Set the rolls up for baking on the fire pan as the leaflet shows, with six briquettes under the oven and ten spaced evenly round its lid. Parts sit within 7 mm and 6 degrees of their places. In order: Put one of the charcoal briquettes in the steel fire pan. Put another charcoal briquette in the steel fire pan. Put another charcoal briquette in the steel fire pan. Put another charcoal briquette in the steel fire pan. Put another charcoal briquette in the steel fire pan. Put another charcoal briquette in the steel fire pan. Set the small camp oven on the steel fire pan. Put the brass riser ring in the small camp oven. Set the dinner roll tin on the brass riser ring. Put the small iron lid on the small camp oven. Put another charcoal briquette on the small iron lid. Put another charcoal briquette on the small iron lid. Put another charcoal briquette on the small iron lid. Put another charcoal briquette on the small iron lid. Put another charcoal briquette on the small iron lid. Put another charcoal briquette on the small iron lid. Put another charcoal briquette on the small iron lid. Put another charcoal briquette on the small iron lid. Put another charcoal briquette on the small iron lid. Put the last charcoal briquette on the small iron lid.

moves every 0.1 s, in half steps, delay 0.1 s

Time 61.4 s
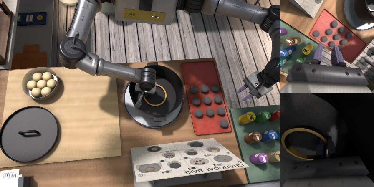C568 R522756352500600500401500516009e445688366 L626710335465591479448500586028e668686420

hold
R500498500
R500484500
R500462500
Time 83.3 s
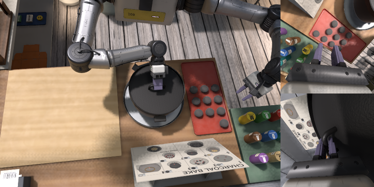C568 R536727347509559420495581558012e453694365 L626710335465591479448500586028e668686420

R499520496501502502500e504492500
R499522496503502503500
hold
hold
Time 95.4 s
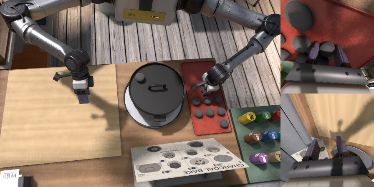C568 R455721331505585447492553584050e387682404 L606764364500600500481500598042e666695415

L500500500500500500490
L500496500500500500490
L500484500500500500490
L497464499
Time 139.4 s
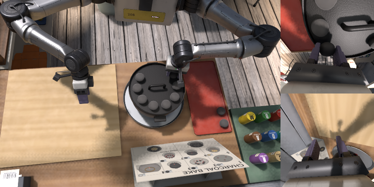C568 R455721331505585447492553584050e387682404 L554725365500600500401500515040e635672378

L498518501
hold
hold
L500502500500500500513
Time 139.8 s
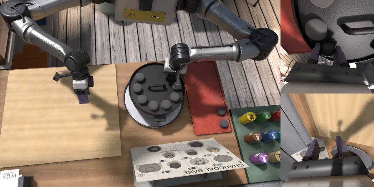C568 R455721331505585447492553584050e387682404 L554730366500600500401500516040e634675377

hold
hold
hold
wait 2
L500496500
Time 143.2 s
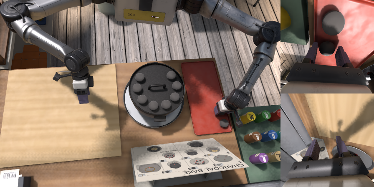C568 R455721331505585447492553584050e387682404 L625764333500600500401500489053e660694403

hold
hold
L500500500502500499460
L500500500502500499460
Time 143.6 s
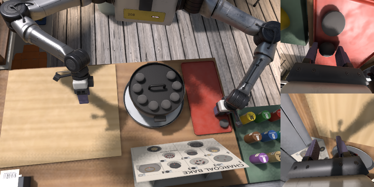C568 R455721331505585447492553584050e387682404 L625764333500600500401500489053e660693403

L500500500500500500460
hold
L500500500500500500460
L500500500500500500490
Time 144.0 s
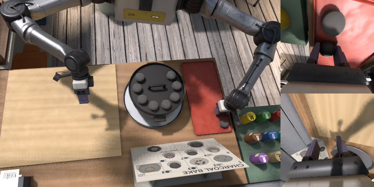C568 R455721331505585447492553584050e387682404 L625764333500600500401500489041e660693403

L500496500500500500490
L500482500500500500490
L494464502
L477438512
L453418523500498500500
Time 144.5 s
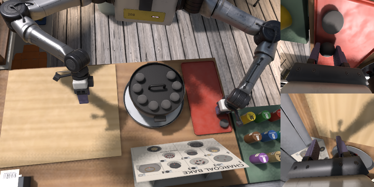C568 R455721331505585447492553584050e387682404 L625760333500600500401500489041e660692403

L427414534500494500500
L410422543500490500500
L397432550500488500500
L392438552503486501500e480470471
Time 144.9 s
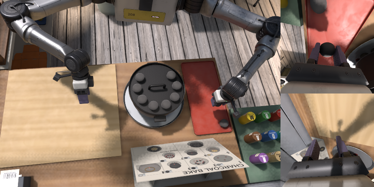C568 R455721331506585447492553584050e387682404 L611743340500600499401500485041e661687404

L390444553503484501500e472466462
L390446553500484500500e465464456
L388448554500484500500e456462449
L388448554503484501500e447462444
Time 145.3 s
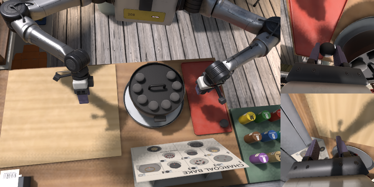C568 R455721331505585447492553584050e387682404 L588731351501600499403501475041e655681397

L386452555503484501500e437454441
L387458556501484502500
L385468557501486502500
L386482555501486502500
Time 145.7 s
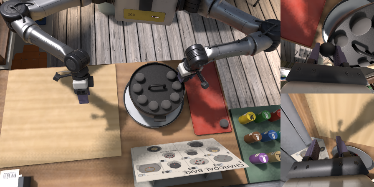C568 R455721331505585447492553584050e387682404 L565721362501600499407500464041e643672385

L400506547501490502500
L421530538503494501500
L450546527503496501500
L474550515e472514479
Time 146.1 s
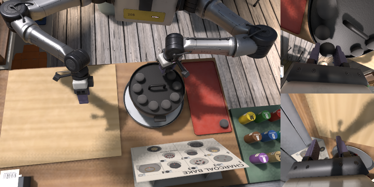C568 R455721331505585447492553584050e387682404 L544721371500600500410500457041e626667373

L491540504
L496526501
hold
hold
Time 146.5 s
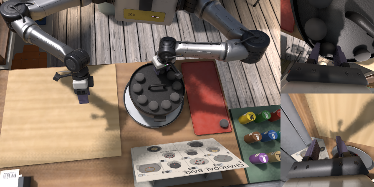C568 R455721331505585447492553584050e387682404 L541730373500600501410500456041e621670370

L500504500500500500513
hold
hold
hold
hold
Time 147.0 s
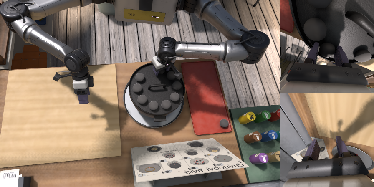C568 R455721331505585447492553584050e387682404 L541730373500600500410500456052e621670370

hold
L502498499
L502484499
L506464498
L524442484498502501500
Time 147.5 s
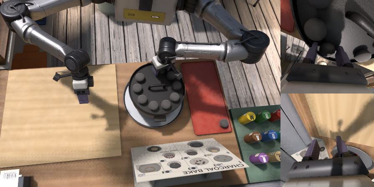C568 R455721331505585447492553584050e387682404 L541729373500600501410500456054e622670370

L549434465500504500500
L580456446500508500500
L602488433500514500500
L611514427499520498500
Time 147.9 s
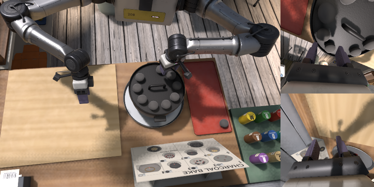C568 R455721331506585447492553584050e387682404 L548718368500600500409500458054e632667377

L610530425499526498500e570536551
L608540426499528498500
L608544426500530500500
L609548428500530500500
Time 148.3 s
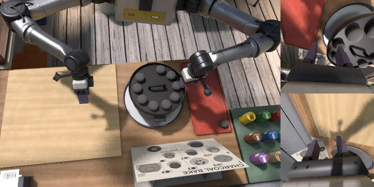C568 R455721331506585447492553584050e387682404 L574722352500600500403500475054e647675388

L607548429499530498500
L606548427499530498500e522522523
L606550427499530498500
L606550427497530499500
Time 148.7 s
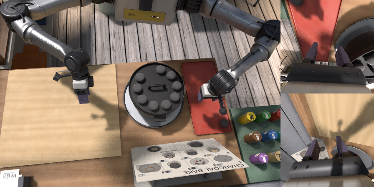C568 R455721331505585447492553584050e387682404 L596732337500600501400500496054e654682395

L602552431497528499500
L591556437499526498500
L578558447499522498500
L555558460497514499500
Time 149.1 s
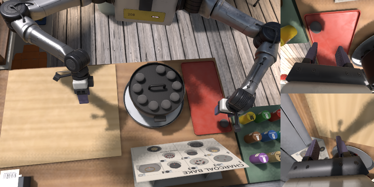C568 R455721331505585447492553584050e387682404 L618743323500600501401500517054e655687395

L535554475497508499500e491512489
L516542487
L506526493
L501514497
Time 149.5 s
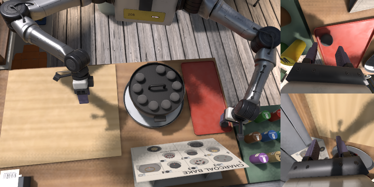C568 R455721331505585447492553584050e387682404 L627753317500600500403500524054e653691393

hold
hold
hold
L498520501
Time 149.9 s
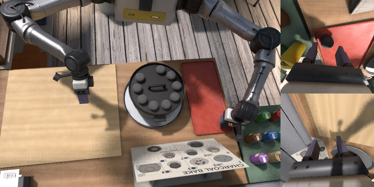C568 R455721331505585447492553584050e387682404 L627755317500600500403500524054e653691392

L498540501
L499546503
L500536500500502500500
L502520499
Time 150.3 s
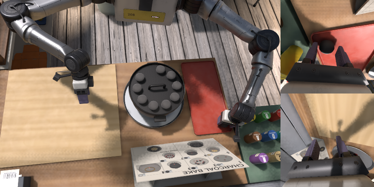C568 R455721331505585447492553584050e387682404 L627762317500600500403500524054e652694392

hold
L500500500
hold
L500500500500500500460
L500500500500500500460
L500500500500500500460
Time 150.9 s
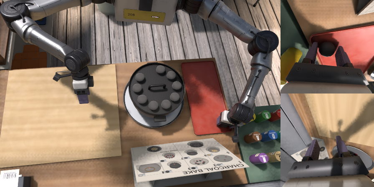C568 R455721331505585447492553584050e387682404 L627764317500600500403500524054e652695391

hold
L500500500500500500460
L500500500500500500490
L500498500500500500490
L500484500500500500490
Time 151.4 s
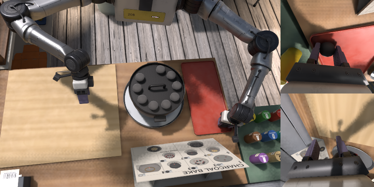C568 R455721331505585447492553584050e387682404 L627764317500600500403500524041e652695391

L496464501
L480436510
L461416520500502500500
L438410534501506502500e506458510
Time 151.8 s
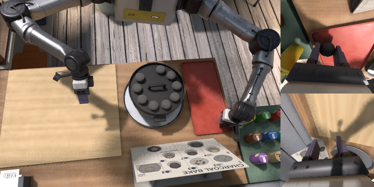C568 R455721331505585447492553584050e387682404 L625757318500600500403500524041e653693393

L421416545503510501500e502460506
L407424553502514499500
L400434556500518500500
L397444559501520502500
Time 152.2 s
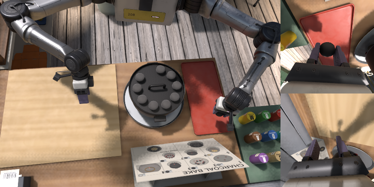C568 R455721331506585447492553584050e387682404 L610739326500600500405501531041e654685394

L395450560503522501500
L393452560503524501500e472470473
L390454559502524499500e465466467
L391454561500522500500e456466461
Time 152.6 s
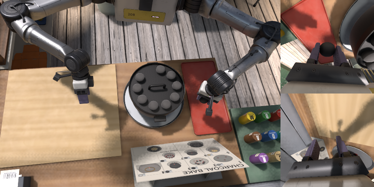C568 R455721331505585447492553584050e387682404 L588728338500600500411500545041e650680391

L389456562501522502500e451464459
L389460562501524502500
L389464562503524501500
L387470563503522501500
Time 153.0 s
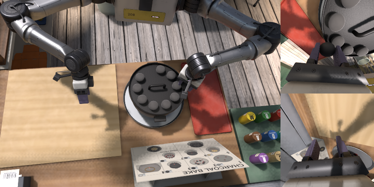C568 R455721331505585447492553584050e387682404 L565719351500600499419501559041e640673382

L385480563500522500500
L387496563500520500500e403472451
L395512560501516502500e403478457
L414536550503512501500
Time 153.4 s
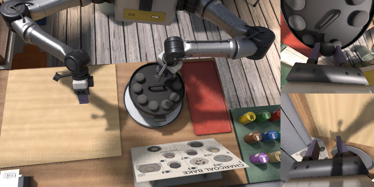C568 R455721331505585447492553584050e387682404 L541714364501600499430501571041e622666372

L437554536501508502500
L463560521501504502500
L482554509
L494540502
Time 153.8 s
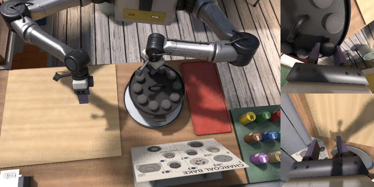C568 R455721331505585447492553584050e387682404 L527724372500600500434500575041e608669365

L498524501
L500510500
hold
hold
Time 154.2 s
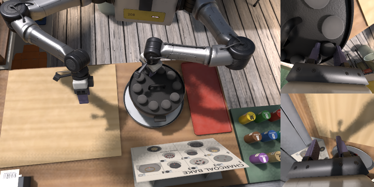C568 R455721331505585447492553584050e387682404 L527730372500600500434500575041e607672363

L500502500500500500513
hold
hold
hold
hold
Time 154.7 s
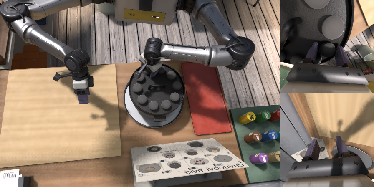C568 R455721331505585447492553584050e387682404 L527730372500600500434500575054e607672363

hold
L500490500
L502476499
L518458491
L548444474
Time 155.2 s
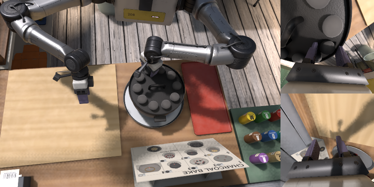C568 R455721331505585447492553584050e387682404 L527727372500600500434500575054e607671364

L577440460500496500500
L598450450500492500500e596486550
L608460446500490500500
L611462444499488498500
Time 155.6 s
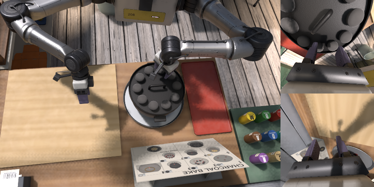C568 R455721331506585447492553584050e387682404 L544715363499600500432500573054e623667371

L611464444501486497500
L611464442499486498500
L603468445500486500500e557502550
L593470452500484500500e545502542
